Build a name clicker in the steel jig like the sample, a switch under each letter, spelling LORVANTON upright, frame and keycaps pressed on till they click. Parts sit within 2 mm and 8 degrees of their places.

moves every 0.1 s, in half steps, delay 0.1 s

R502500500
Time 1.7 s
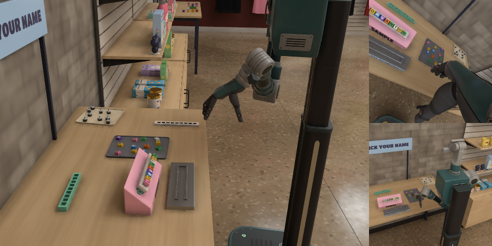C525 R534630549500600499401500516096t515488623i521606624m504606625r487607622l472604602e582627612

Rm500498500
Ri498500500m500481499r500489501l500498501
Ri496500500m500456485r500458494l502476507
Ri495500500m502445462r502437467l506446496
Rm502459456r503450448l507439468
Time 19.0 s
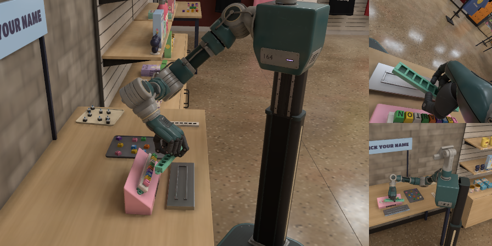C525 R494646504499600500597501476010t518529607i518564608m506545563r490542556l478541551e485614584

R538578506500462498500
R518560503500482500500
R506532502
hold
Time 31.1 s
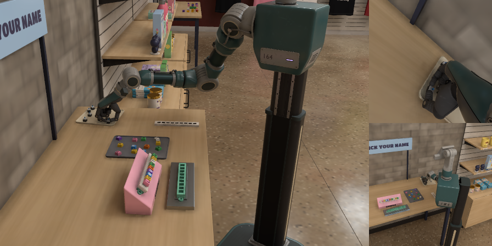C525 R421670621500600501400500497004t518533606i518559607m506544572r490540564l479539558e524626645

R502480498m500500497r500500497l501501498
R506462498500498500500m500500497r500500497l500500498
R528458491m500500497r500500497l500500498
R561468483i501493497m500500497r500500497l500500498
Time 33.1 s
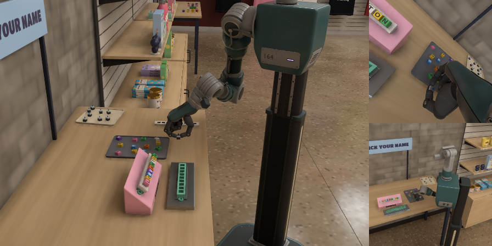C525 R497657557499600500400499499004t518533606i518559608m506545562r490542556l478541551e550636634

R535498364500500498500e491534359
R527500363e493522359
R519502363500502500500e491510363
R509504362e490500369
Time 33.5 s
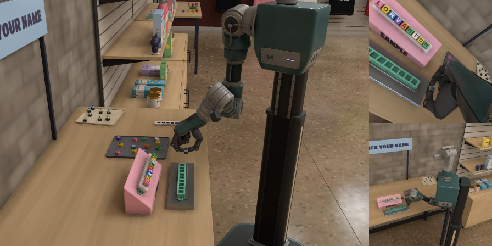C525 R503657530500600501400500499004t518533606i518559608m506545562r490542556l478541551e547643607

R501506362e464490378
R493508363e440480387
R486510377e435474401
R481512393e446470413
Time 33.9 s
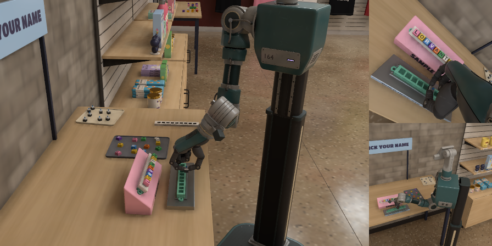C525 R503658502500600501400500500004t518533606i518559608m506545562r490542556l478541551e541642581

R484516419498500500500e455472438
R487518443e470478458
R493514474e487490481
R498506492
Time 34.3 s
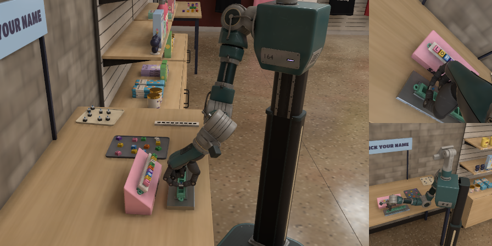C525 R500661486500600501400500500004t518533606i518559608m506545562r490542556l478541551e532636567

hold
hold
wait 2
R502500502
hold
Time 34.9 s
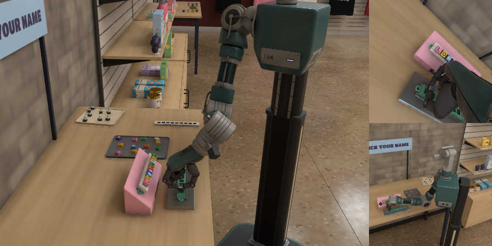C525 R500662486500600500400500500004t518533606i518559608m506545562r490542556l478541551e531636567

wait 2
R504500500498500502500
R506502500496500504500
R508502500494500506500
R504502500
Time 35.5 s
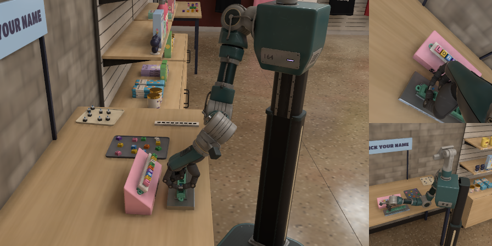C525 R500662486499600498400499500004t518533606i518559608m506545562r490542556l478541551e532636568

R502504500
R502508500
R504510500
R504512500
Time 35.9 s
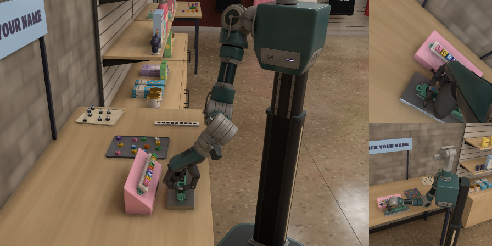C525 R500663486497600497400497500004t518533606i518559608m506545562r490542556l478541551e532637569

hold
R502504500
hold
hold
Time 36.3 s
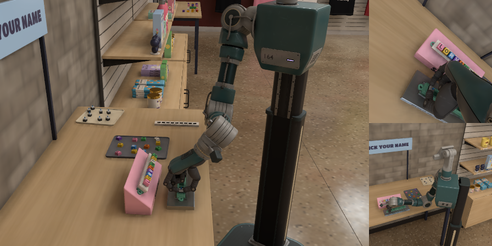C525 R500665486497600497400497500004t518533606i518559608m506545562r490542556l478541551e532637569

Rt500503499i501496498
Rt501500500i500499500
Rt500499500i500501500
Rt500498500i500502500
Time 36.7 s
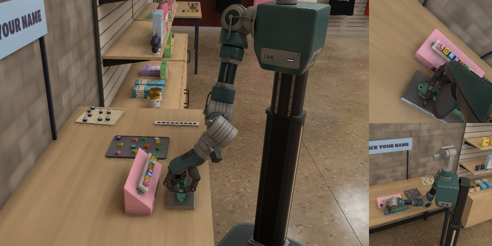C525 R500665486497600497400497500004t518533606i518559608m506545562r490542556l478541551e532637569

Rt500497500i500503500
Rt499497500i499505500m500499505r500498503l500499503
Rm500498507r500498506
Rt500499500m500498508r500500505l501497504
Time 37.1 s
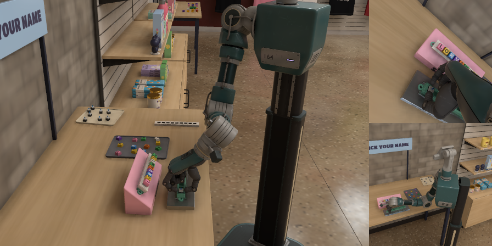C525 R500665486497600497400497500009t517530606i518564608m506544565r490541558l478541553e532637569

Rm500500506r500500503l501499504
Rm500501504r500500502l501499504
R502498500m500501503r500500502
R502496500r500500502l500500502
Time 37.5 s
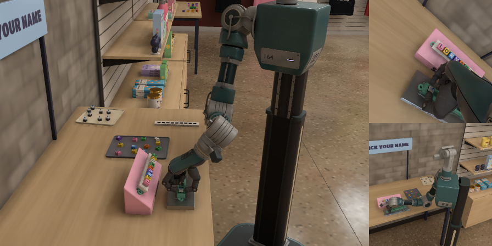C525 R500665486497600497400497500010t518529606i517565608m506543573r490541563l479539558e532637569

R502478500r500500502
R504450500r500500502l500500501
R499432512
R491434530500502500500
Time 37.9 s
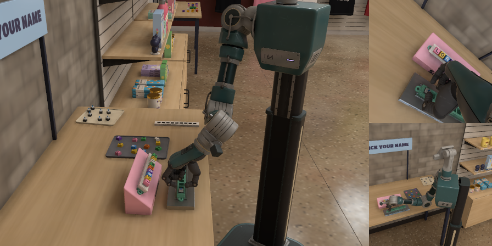C525 R500659486497600497400497500010t518529606i517565608m506543574r490541565l479539559e532636568

R477446561500504500500e473504529
R461458592502506500500
R450468618502508500500
R444478625502508498500
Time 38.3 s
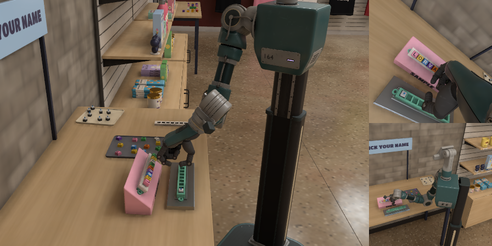C525 R494649500497600497400497503010t518529606i517565608m506543574r490541566l479539559e528637573

R442486625502508498500
R440492623502508500500
R438494621502508500500e504508588
R436496621502508500500e508504586
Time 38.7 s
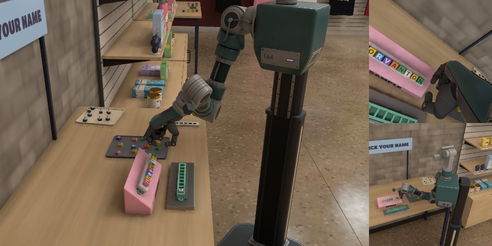C525 R482646525498600498400498508010t518529606i517565608m506543574r490541566l479539559e523640592

R436500621502510500500e502496590
R432502621500510500500e493488596
R430504619500508500500
R428506617502508500500
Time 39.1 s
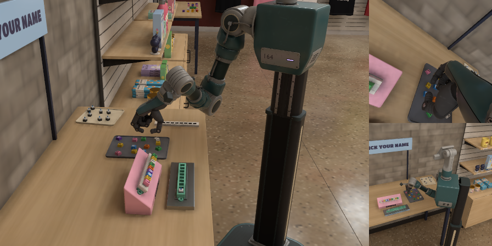C525 R468646549499600498401499515010t518529606i517565608m506543574r490541566l479539559e524639610

R428506615502508500500
R426508615502510500500
R424508614500510500500e501476568
R422510614500508502500
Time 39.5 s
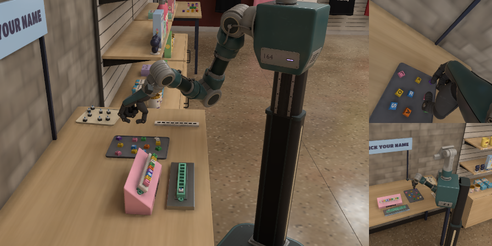C525 R453648572499600499402500520010t518529606i517565608m506543574r490541566l479539559e524636625

R422510612502508502500
R422514612502508500500
R418514610502510500500
R417516608500510500500e478474531
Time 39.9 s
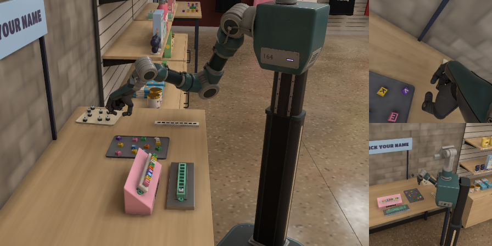C525 R437651595500600499403500525010t518529606i517565608m506543574r490541566l479539559e523631635

R415518606500508502500e471472529
R415520606502508502500
R415522604502508500500
R413522602502508500500
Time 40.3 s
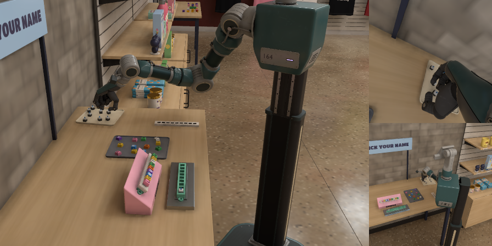C525 R419655616500600500405500531011t518529606i517565608m506543574r490541566l479539559e518626641

R413526596502508502500
R420530586502508502500
R437532569
R454532548502504502500
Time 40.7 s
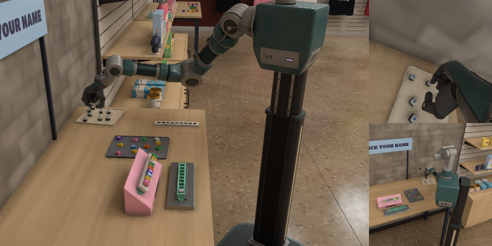C525 R402660635501600500407501536011t518529606i517565608m506543574r490541566l479539559e508620641

R475526525502504502500
R492514508
R500502500
hold
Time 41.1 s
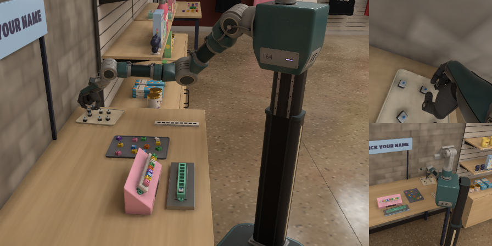C525 R397665640500600500407500538011t518529606i517565608m506543574r490541566l479539559e503618640

R502500498500500500500
hold
R502500498500498500500
R500512496500492500500
R500524492500486500500
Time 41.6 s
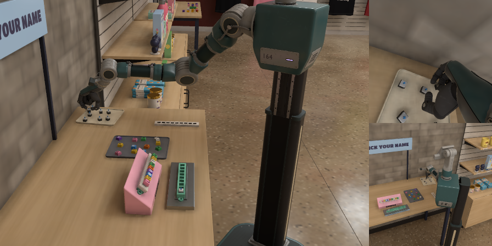C525 R397665640500600500407500537011t518529606i517565608m506543574r490541566l479539559e503618640

R500528492
R502522496
R502512498
hold
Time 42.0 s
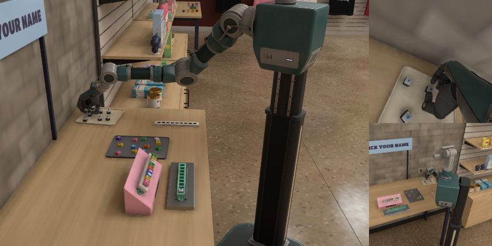C525 R397670638500600500405500531011t518529606i517565608m506543574r490541566l479539559e503618639

hold
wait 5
Rt500505500i501494499
hold
R504496498500502500500i501495500
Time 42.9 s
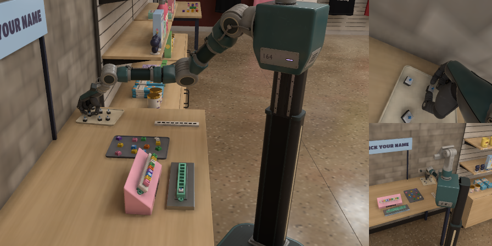C525 R397670638500600500405500531007t518531606i518562608m506543574r490541566l479539559e503618639

Ri501495500
Rt500501500i501495500
R502500500t500502500i500495500
R502500500t500500499i500499499
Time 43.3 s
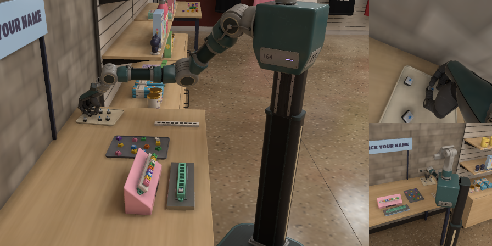C525 R397670638500600500405500532002t518533607i519557608m506543574r490541566l479539559e503619639

Rt500503497i500497497m500500498r500500498l500501498
Rt501505496i501495496m500500497r500500497l501500497
R502496500t501505497m500500497l501500497
R502478500500498500500t500504498m500500497r500500497l501501497e496490510
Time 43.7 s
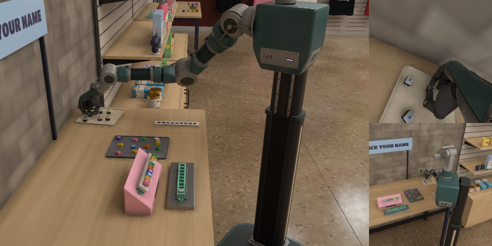C525 R397670638500600500405500532002t518534606i518558608m507544572r490541563l479539557e503619639

R506460496m500500497r500500497l501500498e499488516
R525454485500496500500m500500497l500500498
R550460468500496500500m500500497r500500497l500500498
R579466448500496500500
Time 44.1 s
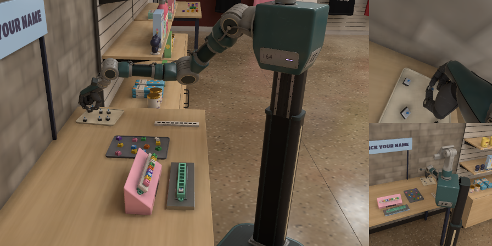C525 R399664637500600500405500531002t518534606i518558608m507544568r490541560l479539554e504618641

R595466433500494500500m500500497r500501497l500501498
R604468421500494500500
R602470417500494498500m500500497l500501498
R600474413500494498500m500501498r499501499l500501499e552520501
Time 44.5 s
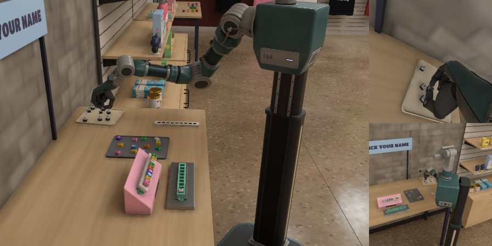C525 R418657624499600501404499528002t518534606i518558608m507544565r490541557l479541552e517623644

R599476411500492498500
R597476409498492498500
R595478407498492498500
R591478402500494498500
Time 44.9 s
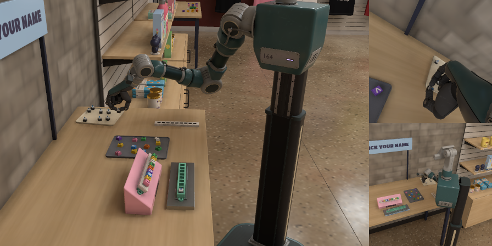C525 R437651606499600500403499523003t518534606i518558608m507545563r490542557l478541551e528628643

R589480398500494498500e511518475
R585482396500492498500e501518470
R583484394500492498500e496520462
R581484392500492498500e490522451
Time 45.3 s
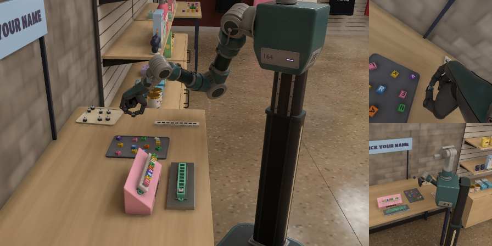C525 R454648587500600501402499518003t518534606i518558608m507545563r490542557l478541551e531632638

R578484390500494500500e487522441
R576486390500494500500e483524431
R574488387500494498500e482524423
R570490387500492498500e484522415
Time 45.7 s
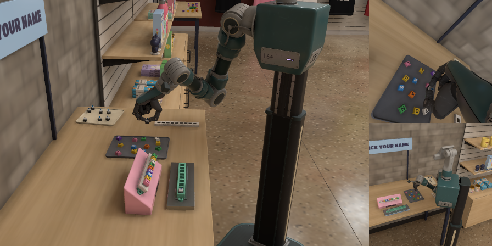C525 R469645565499600501401499514003t518534606i518558608m507545563r490542557l478541551e529636627

R566492385498492500500e495522404
R564496383498492500500e520524389
R562498383500494500500e526518387
R560500381500494498500e519508393
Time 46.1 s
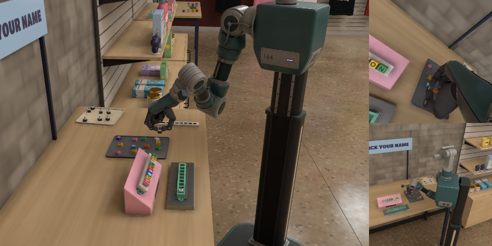C525 R482643542500600500400500509003t518534606i518558608m507545563r490542557l478541551e529641608

R556504381500492498500
R550510380498492500500
R546518380498494500500
R542526380498494500500
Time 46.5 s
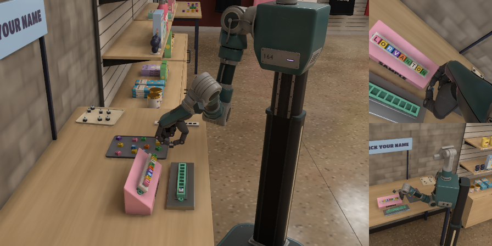C525 R492645518500600501400500505003t518534606i518558608m507545563r490542557l478541551e532641587

R540536384498494500500e512484424
R531550399498494500500e501484444
R522562419e490486463
R510562450e491492484
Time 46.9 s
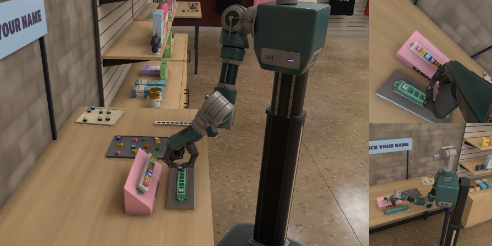C525 R499653496500600501400500501003t518534606i518558608m507545563r490542557l478541551e535639572

R505552476498498500500
R502532496
hold
hold
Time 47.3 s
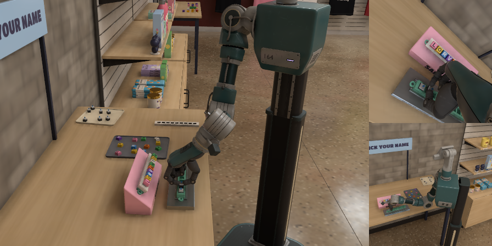C525 R500662491501600500400501500003t518534606i518558608m507545563r490542557l478541551e534638570

R502500500
hold
R502500500498500502500
R502500502494500506500
R502502504494502506500
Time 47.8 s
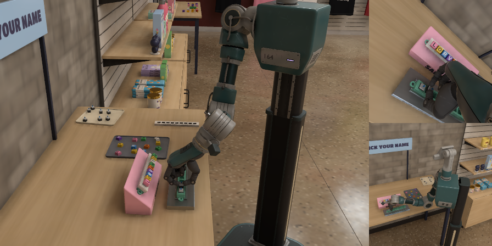C525 R500662491500600499400500500003t518534606i518558608m507545563r490542557l478541551e534638571

hold
R502502502
R504508500
R504510500
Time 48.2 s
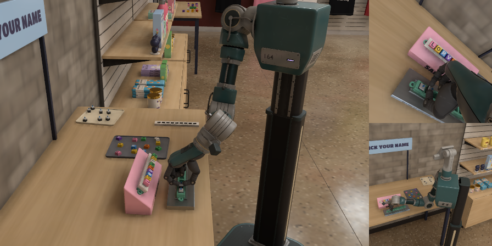C525 R500663491498600497400498501003t518534606i518558608m507545563r490542557l478541551e535638572

R502510500
R502508502
hold
hold
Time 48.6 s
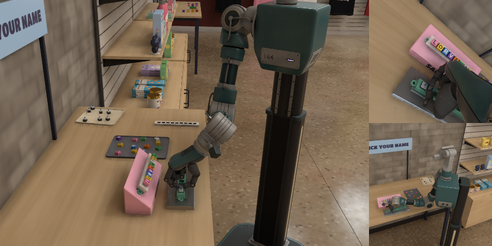C525 R500665491498600497400498501003t518534606i518558608m507545563r490542557l478541551e535639573

hold
R502500500
Rt499503499i501496498r500501499
Rt500501499i500498499
Rt500499500i500501500r500499500
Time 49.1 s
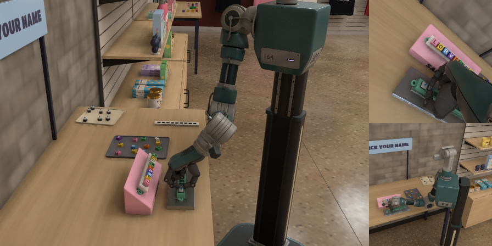C525 R500665491498600497400498501003t518534606i519558608m507545563r490543556l478541551e535639573

Rt500498500r500499500
R502498500t500497501i500502500
Rt500496500i499505500m500500501r500500501l500500501
Ri499506500m500499505r500499502
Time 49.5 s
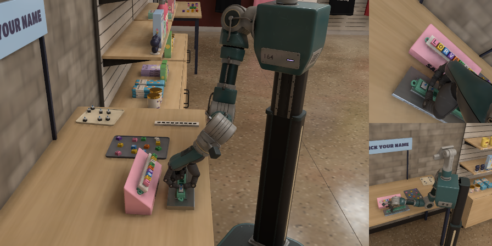C525 R500665491498600497400498501006t518531606i518559608m507545563r490542556l478541551e535639573

Rm500500506r500499506l501498505
Rm500500506r500499504l500499503
Rm500500506r500500503l501497504
Rr500500502l501498503
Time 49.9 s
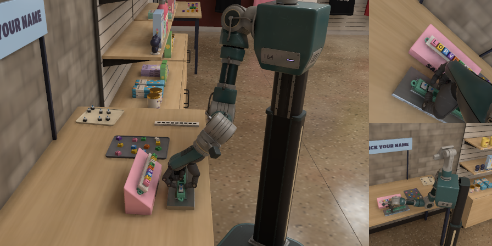C525 R500665491498600497400498501011t518529606i517565608m507544570r490540561l478540555e535639573

R502496500m500500503r500500502l501499503
R502490500r500500502
R502466500r500500502
R502442504r500500502l500501501
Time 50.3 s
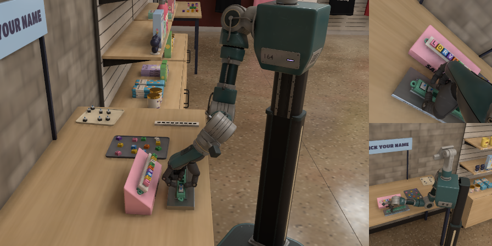C525 R500664491498600497400498501011t518529606i517565608m507544574r490540564l479538558e535639573

R497430518500502502500r500500502
R490436540500504500500
R474450575500510500500e476506535
R461462604502514500500
